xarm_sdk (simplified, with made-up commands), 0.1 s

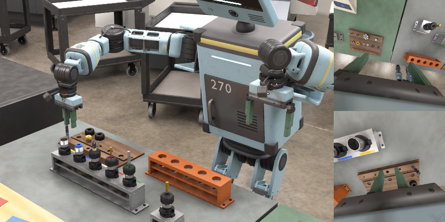R 478 -490 157, -1 0 -100, 0 -100 0, 30. L 457 357 401, -1 -1 -100, 0 -100 1, 110. Base. Camera 1644 998 1021, -70 -59 -40, -65 76 0
right.set_servo_cartesian([478.0, -490.3, 157.3, 179.7, 0.5, -0.2])
right.set_gripper_position(232)
left.set_servo_cartesian([457.0, 357.0, 401.1, 179.7, 0.3, 0.0])
left.set_gripper_position(850)
base.move(0.0, 0.0, 0.0)

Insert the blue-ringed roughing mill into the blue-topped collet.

right.set_servo_cartesian([452.3, -533.8, 151.0, 179.6, 0.6, -0.2])
left.set_servo_cartesian([457.0, 356.7, 401.3, 179.7, 0.3, 0.0])
base.move(0.0, -0.1, 0.0)
